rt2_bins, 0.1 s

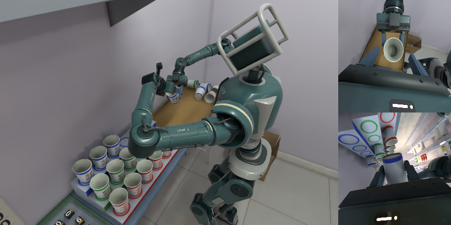R 392 1 1109, -26 82 -52, -97 -24 10, 52. L 389 48 1178, 4 -80 -60, -100 -8 3, 82. Base. Camera -64 815 1703, 41 -69 -60, -86 -51 -1

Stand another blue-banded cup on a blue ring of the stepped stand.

0 128 128 128 128 128 128 138 130 125 124 128 130 126 66 128 128 128
